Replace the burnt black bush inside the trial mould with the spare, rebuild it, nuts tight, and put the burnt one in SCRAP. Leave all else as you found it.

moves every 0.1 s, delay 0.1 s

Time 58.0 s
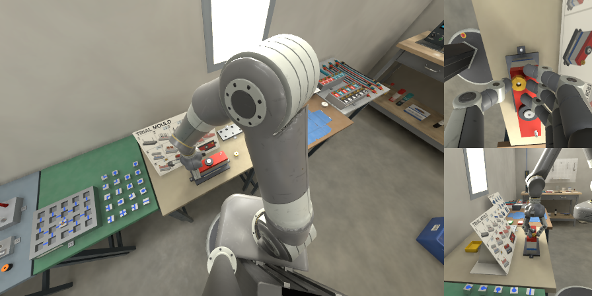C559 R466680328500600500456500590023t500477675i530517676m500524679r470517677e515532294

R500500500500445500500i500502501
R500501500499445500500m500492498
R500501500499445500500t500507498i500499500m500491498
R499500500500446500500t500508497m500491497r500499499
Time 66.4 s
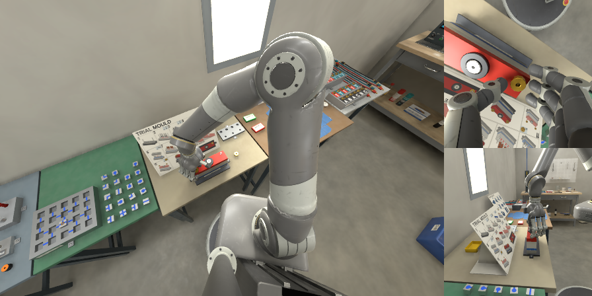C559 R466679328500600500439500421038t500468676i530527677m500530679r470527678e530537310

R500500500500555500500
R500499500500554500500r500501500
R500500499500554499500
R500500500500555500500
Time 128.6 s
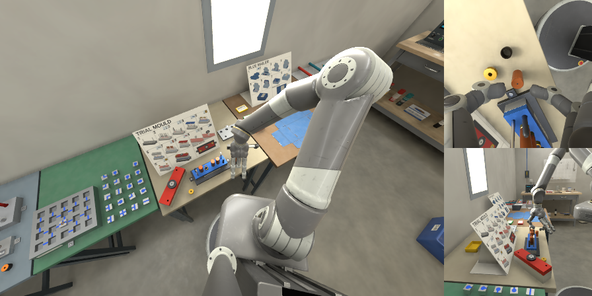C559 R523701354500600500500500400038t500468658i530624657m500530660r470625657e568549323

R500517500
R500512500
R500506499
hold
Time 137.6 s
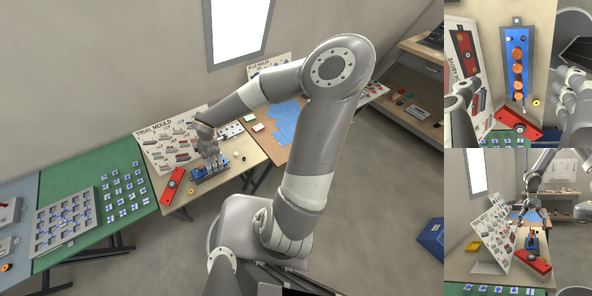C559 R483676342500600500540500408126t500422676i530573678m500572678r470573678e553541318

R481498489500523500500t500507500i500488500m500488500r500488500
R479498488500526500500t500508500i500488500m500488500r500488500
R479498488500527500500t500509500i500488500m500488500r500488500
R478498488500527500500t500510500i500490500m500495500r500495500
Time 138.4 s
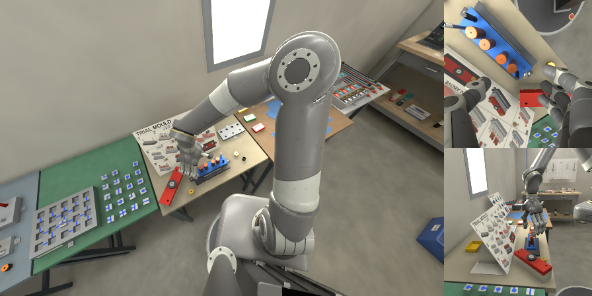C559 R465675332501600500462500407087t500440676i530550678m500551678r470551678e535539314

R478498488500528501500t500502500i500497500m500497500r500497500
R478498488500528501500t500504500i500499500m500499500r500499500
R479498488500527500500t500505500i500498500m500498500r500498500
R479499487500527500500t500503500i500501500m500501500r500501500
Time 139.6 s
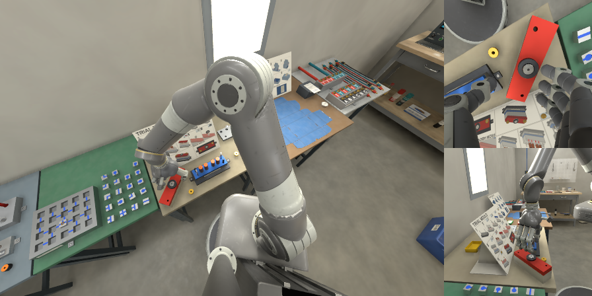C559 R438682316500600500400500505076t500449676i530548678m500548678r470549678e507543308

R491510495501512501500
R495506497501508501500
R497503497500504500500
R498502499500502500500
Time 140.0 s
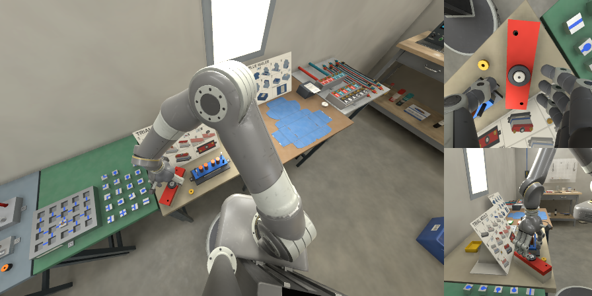C559 R433686314500600500403500524076t500449676i530548678m500548678r470549678e501546307

hold
hold
hold
hold
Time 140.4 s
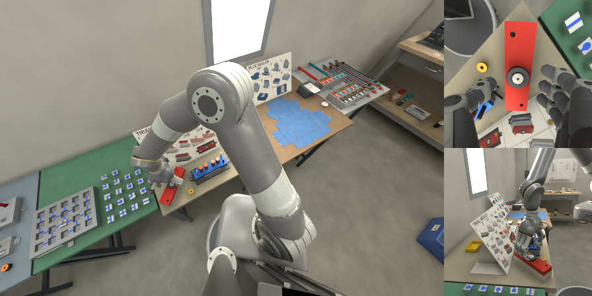C559 R432687313500600500403500526076t500449676i530548678m500548678r470549678e500546307

R500507500
R500515500
R500521500
R500525500e490514510
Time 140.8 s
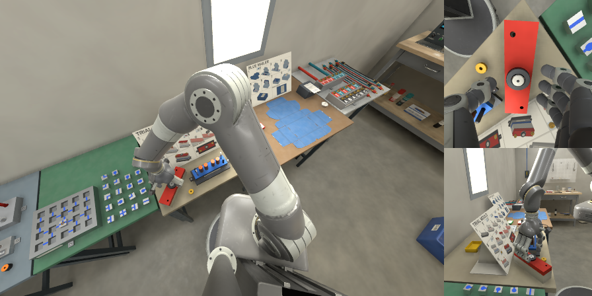C559 R432690313501600500403500526076t500449676i530548678m500548678r470549678e498548308

R501526499
R500525500
R500522500500500501500
R500517500
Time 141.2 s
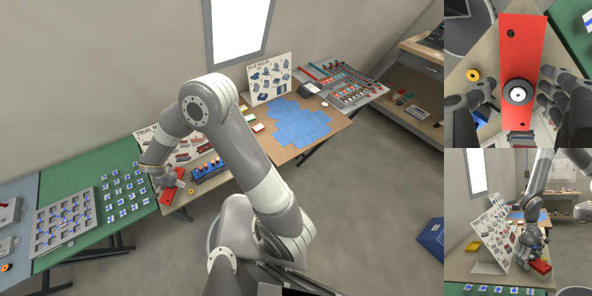C559 R432702313501600500403501526076t500449676i530548678m500549678r470549678e493555311

R500508500
hold
hold
R501500500t500504500i500496500m500496500r500496500
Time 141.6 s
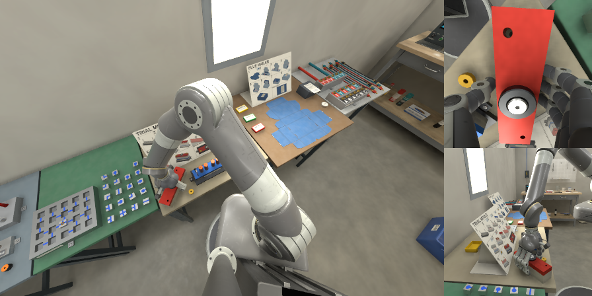C559 R432706313500600500403500526076t500449676i530548678m500549678r470549678e491557312

Rt500505500i500495500m500495500r500495500
R500500500t500505500i500495500m500495500r500495500
Rt500505500i500495500m500495500r500495500
Rt500505500i500495500m500495500r500495500
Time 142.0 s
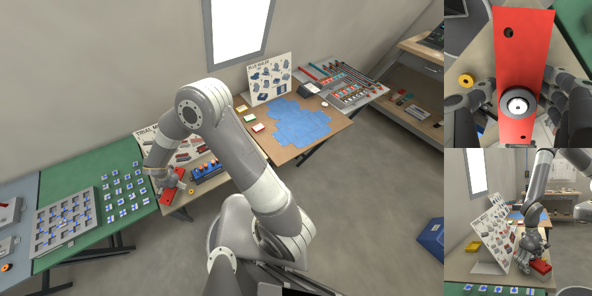C559 R432707313500600500403500526068t500453676i530544678m500544678r470544678e491557312

Rt500505500i500495500m500495500r500495500
Rt500505500i500495500m500495500r500495500
Rt500505500i500495500m500495500r500495500
Rt500505500i500495500m500495500r500495500
Rt500501500i500499500m500499500r500495500
Rt500507498i500496499m500497499r500497499
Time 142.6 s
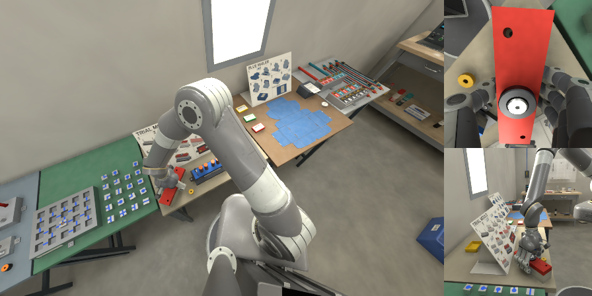C559 R432707313500600500403500526054t500460676i530537678m500537678r470537678e491557312

Rt500520495i500490498m500490498r500491498
Rt500532490i500483496m500483496r500484496
Rt500534488i500481495m500482495r500482495
Rt500534488i500480495m500480495r500481495
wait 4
R500498500
hold
hold
R500490500
R501480500
R502463501500501500500
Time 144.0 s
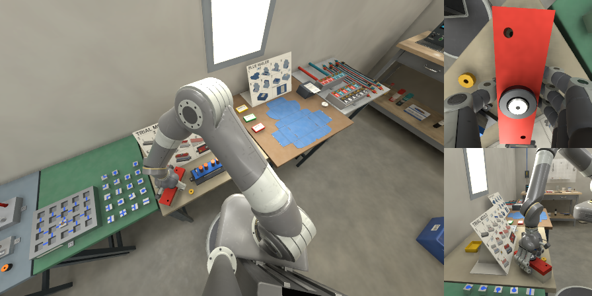C559 R433706313500600500403500526052t500461675i530536678m500536678r470536678e492557312

R506444502500503500500
R508438505500504500500
R510441506500504500500
R516449509500507500500
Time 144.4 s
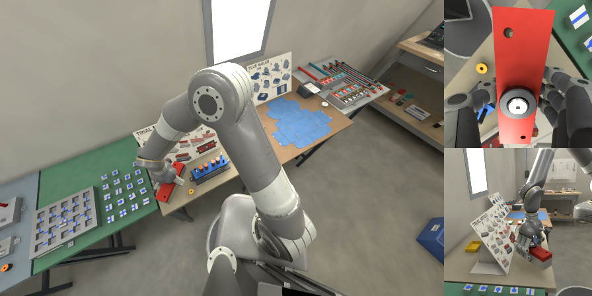C559 R435687314500600500404500529052t500462675i530536678m500536678r470536678e502546308

R523456513500510500500
R531469517500514499500
R537483520500516499500
R538491522500517500500
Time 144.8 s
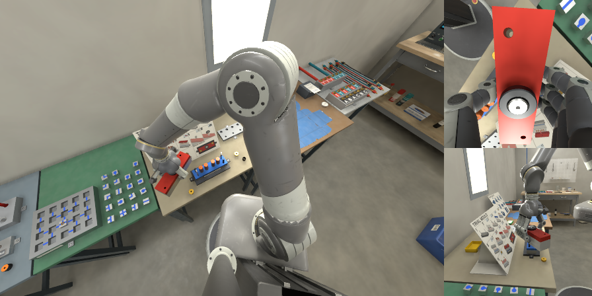C559 R444671320500600500410500544052t500462675i530536678m500536678r470536678e515535301

R538492522500517500500
R538491521500517499500
R538492521500517499500
R537492521500517500500
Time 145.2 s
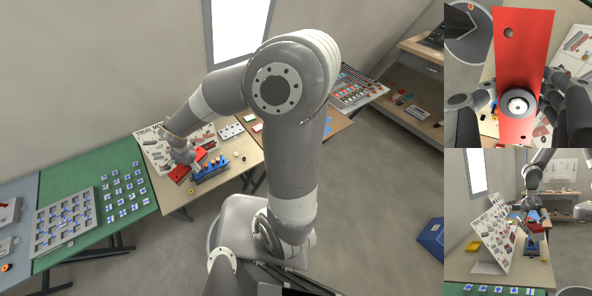C559 R461669330500600500425500566052t500462675i530536678m500536678r470536678e524531297

R538492520500517500500
R536493519500516499500
R531496517500513499500
R517503510501508500500
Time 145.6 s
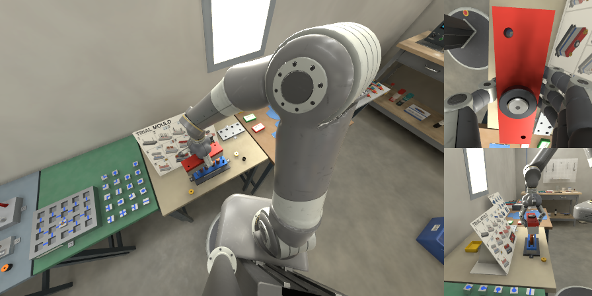C559 R478668339500600499444501583052t500462675i530536678m500536678r470536678e531529295

R505507503
R500503498500500499500
R500497499
hold
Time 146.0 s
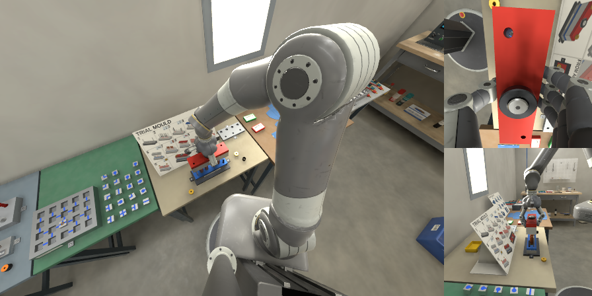C559 R482672342500600499451500587052t500462675i530536678m500536678r470536678e532530297

hold
R499498498
R499503497501499501500
R500506497
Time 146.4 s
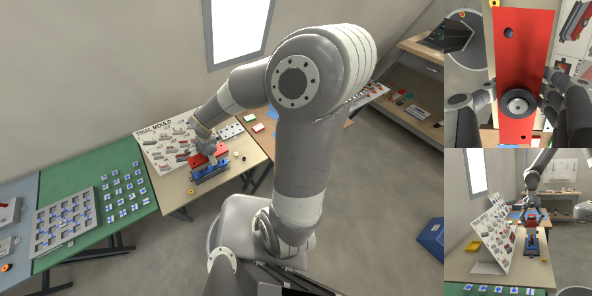C559 R482673342500600500450500587052t500462675i530536678m500536678r470536678e531530298

R501506499
R501506500
R500505499
R500500499
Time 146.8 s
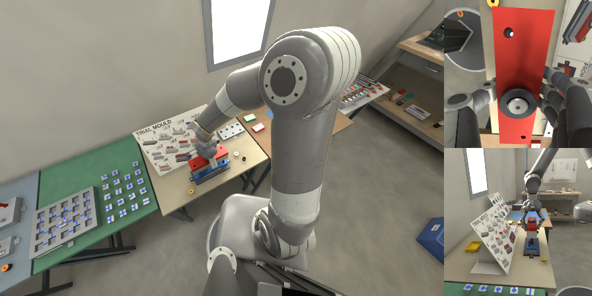C559 R482679341499600500450500587052t500462675i530536678m500536678r470536678e529532301

hold
hold
R501495500
R501498500
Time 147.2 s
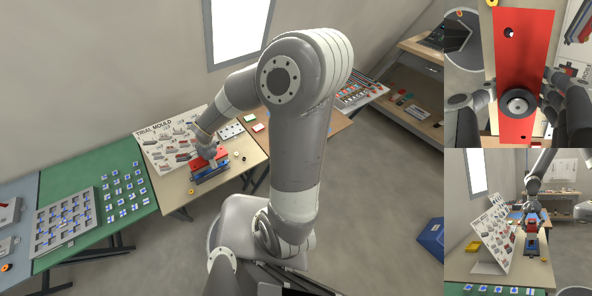C559 R482680341499600500450499586052t500462675i530536678m500536678r470536678e529533302

R500499499
R500498499
hold
hold
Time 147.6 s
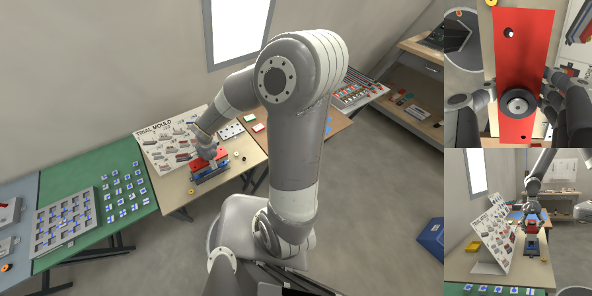C559 R482682341499600500450500586052t500462675i530536678m500536678r470536678e528533304

hold
R500499499
R500504499
R501508500
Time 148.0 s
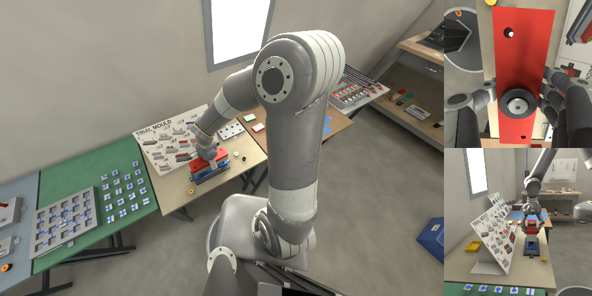C559 R482684341499600500450499586052t500462675i530536678m500536678r470536678e528534304

R501508500
R500506499
R500505499
R500504499
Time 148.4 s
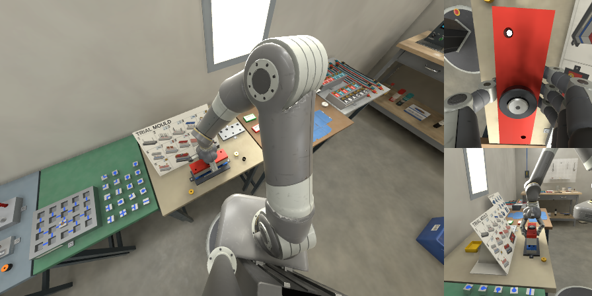C559 R482690341500600500450500586052t500462675i530536678m500536678r470536678e525537308

R501504499
R501503499
R500502499
R500499500
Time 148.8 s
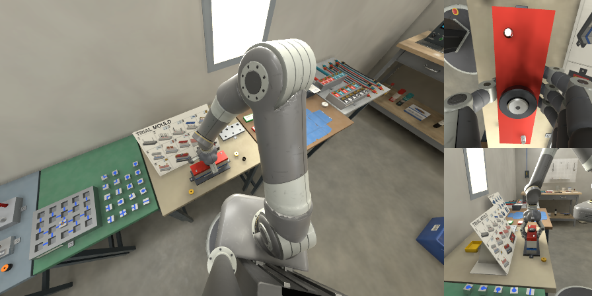C559 R482694341499600500450499586052t500462675i530536678m500536678r470536678e523539311

hold
hold
R501500499t500526492i500485497m500486497r500486497
Rt500509498i500495499m500495499r500495499
Rt500499500i500501500m500501500r500501500
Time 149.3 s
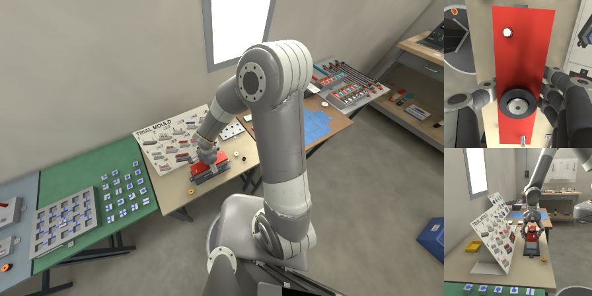C559 R482695342499600501450499586052t500462675i530537678m500536678r470536678e522540312

Rt500498500i500502500m500502500r500502500
Rt500497500i500503500m500503500r500503500
Rt500496500i500504500m500504500r500504500
Rt500489500i500511500m500511500r500511500
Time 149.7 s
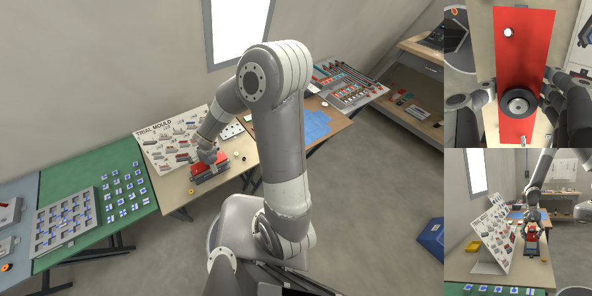C559 R482695342499600501450499586058t500459675i530540678m500540678r470539678e522540312

Rt500491500i500509500m500509500r500509500
hold
Rr500502500
R500498500
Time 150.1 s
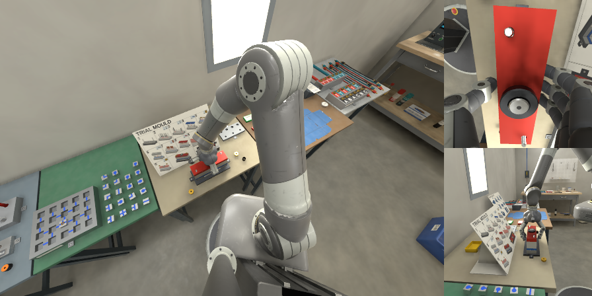C559 R482695341499600500450499586075t500450675i530548678m500548678r470548678e522540312

R500492500
R500484500
R500474500
R500468500
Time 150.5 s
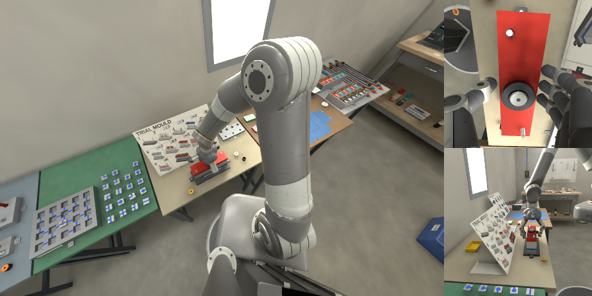C559 R482690341499600501450499586076t500450675i530549678m500549678r470548678e524538310

R502466500499499499500
R505468503499496499500t500504500i500496500m500496500r500496500
R514478510500486500500t500512500i500488500m500488500r500488500
R525489517500474500500m500488500r500488500
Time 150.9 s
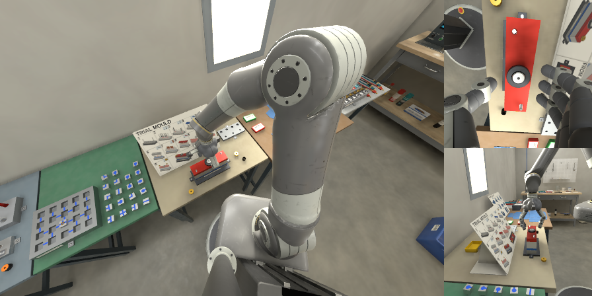C559 R484675343500600501445499583073t500451675i530547678m500547678r470547678e530531300

R533496522499467500500t500512500i500488500m500488500r500488500
R537499524499463500500t500503500i500498500m500498500r500498500
R538500524500462500500i500499500m500499500r500499500e528504510
R538500524501462500500t500504500i500496500m500496500r500496500e529505510
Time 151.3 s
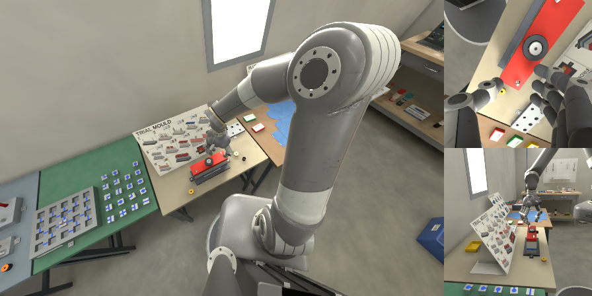C559 R498673352499600500410500544051t500461676i530536678m500536678r470536678e540531301

R538503525500461499500t500513497i500492498m500492498r500492498e527508512
R538509526500460499500t500502500i500497500m500497500r500498500
R535520523500463500500t500505499i500496499m500497499r500497499
R529532518501470500500t500513497i500492499m500492499r500492499
